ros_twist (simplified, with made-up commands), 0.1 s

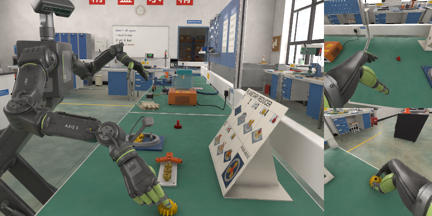R 486 -707 30, 59 7 -80, 12 -99 0, 9, tips 15 30 124, 15 62 125, 7 45 64, -10 42 57, -22 41 52. L 437 271 254, 12 -53 -84, -98 -22 -1, 96, tips 15 12 123, 21 -106 124, 4 -106 125, -13 -107 122, -28 -104 102. Base. Camera 399 -1332 399, 11 97 -20, 99 -11 2

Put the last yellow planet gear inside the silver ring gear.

right_twist: {linear: {x: 0.001, y: 0.010, z: 0.050}, angular: {x: 0.00, y: 0.00, z: 0.00}}
right_gripper: {position: 0.000}
right_thumb: {thumb_x: 0.000, thumb_y: 0.000, thumb_z: 0.000}
right_index: {index_x: 0.000, index_y: 0.000, index_z: 0.000}
right_middle: {middle_x: 0.000, middle_y: 0.000, middle_z: 0.000}
right_ring: {ring_x: 0.000, ring_y: 0.000, ring_z: 0.000}
right_little: {little_x: 0.000, little_y: 0.000, little_z: 0.000}
left_twist: {linear: {x: 0.000, y: 0.000, z: 0.000}, angular: {x: 0.00, y: 0.00, z: 0.00}}
left_gripper: {position: 0.096}
left_thumb: {thumb_x: 0.000, thumb_y: 0.000, thumb_z: 0.000}
left_index: {index_x: 0.000, index_y: 0.000, index_z: 0.000}
left_middle: {middle_x: 0.000, middle_y: 0.000, middle_z: 0.000}
left_ring: {ring_x: 0.000, ring_y: 0.000, ring_z: 0.000}
left_little: {little_x: 0.000, little_y: 0.000, little_z: 0.000}
cmd_vel: {linear: {x: 0.000, y: 0.000}, angular: {z: 0.00}}
